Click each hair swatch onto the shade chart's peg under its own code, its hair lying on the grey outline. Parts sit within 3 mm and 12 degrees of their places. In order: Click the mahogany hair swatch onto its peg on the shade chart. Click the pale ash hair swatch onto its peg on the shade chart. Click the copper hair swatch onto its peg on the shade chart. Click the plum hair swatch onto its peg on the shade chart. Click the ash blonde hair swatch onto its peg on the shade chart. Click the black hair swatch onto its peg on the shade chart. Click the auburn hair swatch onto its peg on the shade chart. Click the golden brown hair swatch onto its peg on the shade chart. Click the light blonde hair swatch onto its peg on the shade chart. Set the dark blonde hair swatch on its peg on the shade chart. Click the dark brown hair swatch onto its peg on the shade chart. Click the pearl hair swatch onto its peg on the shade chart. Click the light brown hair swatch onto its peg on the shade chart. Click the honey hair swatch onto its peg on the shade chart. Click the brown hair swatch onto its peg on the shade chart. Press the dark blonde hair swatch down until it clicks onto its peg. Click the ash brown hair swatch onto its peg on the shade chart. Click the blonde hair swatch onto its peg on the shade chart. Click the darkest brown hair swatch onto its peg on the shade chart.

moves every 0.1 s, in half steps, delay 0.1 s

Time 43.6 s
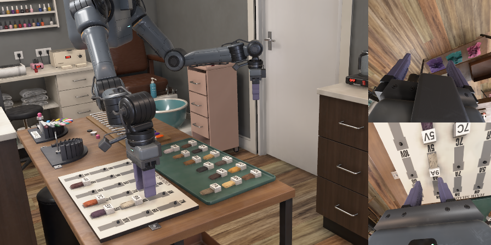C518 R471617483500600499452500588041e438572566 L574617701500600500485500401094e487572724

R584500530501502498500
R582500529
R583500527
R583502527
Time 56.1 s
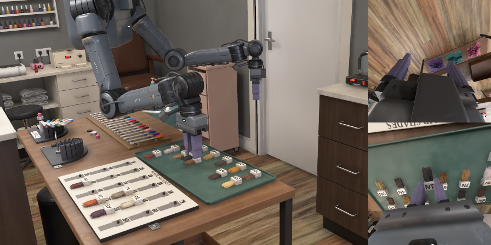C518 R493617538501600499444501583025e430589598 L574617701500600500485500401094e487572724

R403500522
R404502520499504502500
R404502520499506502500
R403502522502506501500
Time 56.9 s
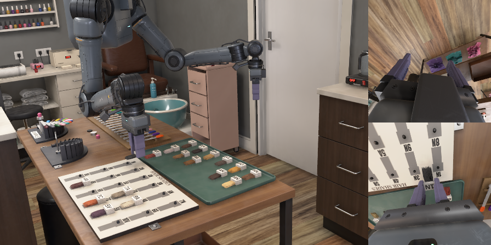C518 R451618547500600500450500587025e407591621 L574617701500600500485500401094e487572724

R459516507e479496525
R482516505e492498516
R495510502
hold
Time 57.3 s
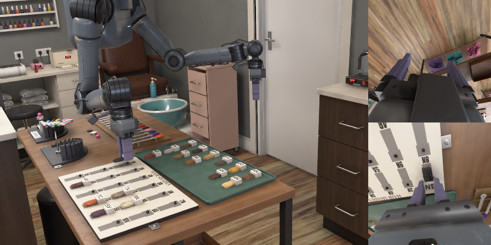C518 R445621548500600500451500587025e404590625 L574617701500600500485500401094e487572724

R501502498
hold
hold
R500504500
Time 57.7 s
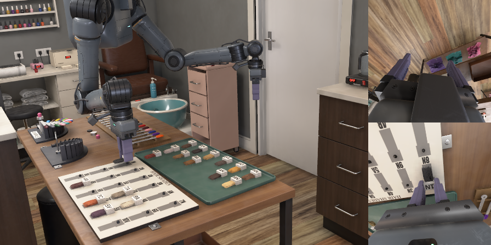C518 R445621548500600500451500587025e404590625 L574617701500600500485500401094e487572724

R500510500
R500514500
R500518500
R500524500
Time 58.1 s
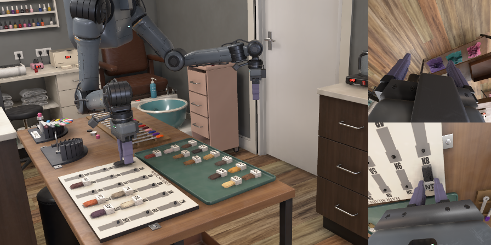C518 R445624548500600500451500587025e404590626 L574617701500600500485500401094e487572724

R500528500
R500530500
hold
R500514500
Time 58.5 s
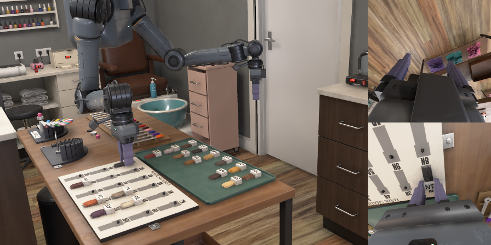C518 R445625548500600500451500587025e404590626 L574617701500600500485500401094e487572724

R500500500
R500496500
hold
hold
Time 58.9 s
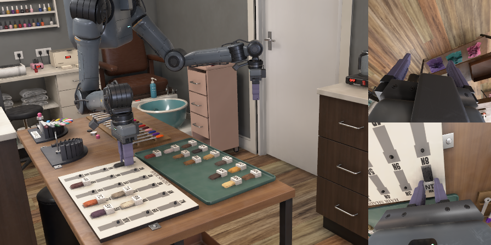C518 R445625548499600500451500587025e404590625 L574617701500600500485500401094e487572724

hold
R500496500501500498516
hold
hold
hold
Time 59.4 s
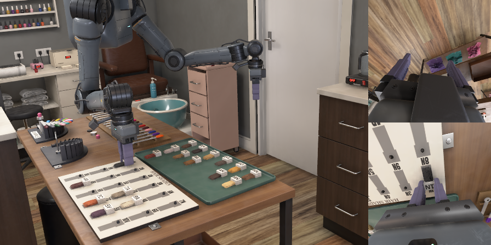C518 R445625548500600500451500587026e404590626 L574617701500600500485500401094e487572724

R500498500
hold
R500498500
R502486501
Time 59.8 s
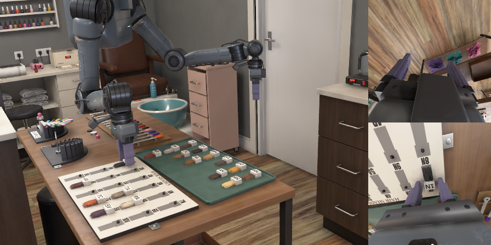C518 R445624548500600500451500587041e405590626 L574617701500600500485500401094e487572724

R508472506
R527470522
R544478542
R553488550500498500500
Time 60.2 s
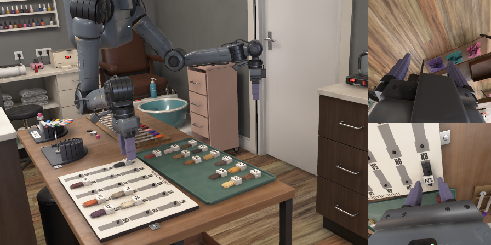C518 R449619552500600500451500587041e403590625 L574617701500600500485500401094e487572724

R557496552
R558500550
R554502549
R543508539500498500500
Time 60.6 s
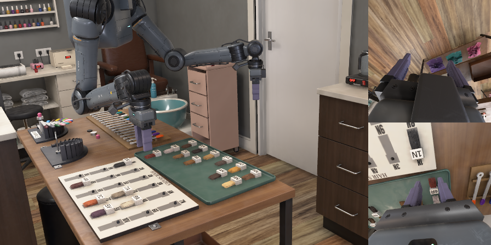C518 R462618563500600500451500587041e401590624 L574617701500600500485500401094e487572724

R530514526
R514514513
R505508504
R500504500
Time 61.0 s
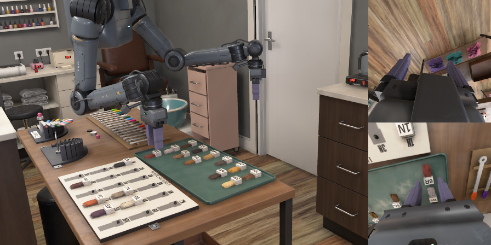C518 R467620568500600500450500587041e401590624 L574617701500600500485500401094e487572724

hold
R500500500
hold
R500502500
R502508496
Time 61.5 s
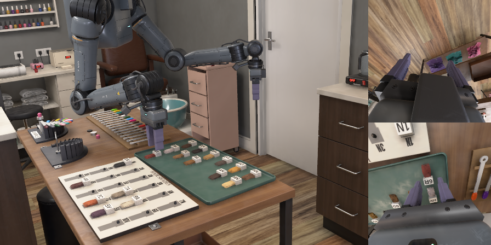C518 R468621568500600500450500587041e401590624 L574617701500600500485500401094e487572724

R503516495
R502522496
R501524498
R500518500
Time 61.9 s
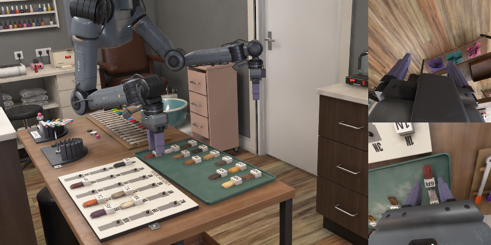C518 R468625567500600500450500586041e401590625 L574617701500600500485500401094e487572724

R500512500
hold
hold
R500500500500500500460
